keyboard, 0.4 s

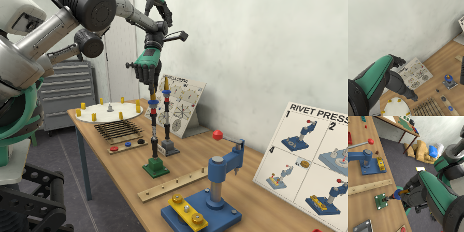R -71 157 744, 0 100 -1, -25 -1 -97, 3, tips 16 35 124, 16 61 125, 7 45 65, -10 42 58, -22 41 53. L -69 -66 1011, 0 100 0, -90 0 -44, 96, tips 15 12 123, 21 -106 124, 4 -106 125, -13 -107 122, -28 -104 102. Base. Camera 468, 0 32 95, 100 1 0

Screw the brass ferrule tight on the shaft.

R> d1 f1 q27 z4 thumb -1 -6 1 index -1 8 2 ring 0 0 -1 little 0 0 -1
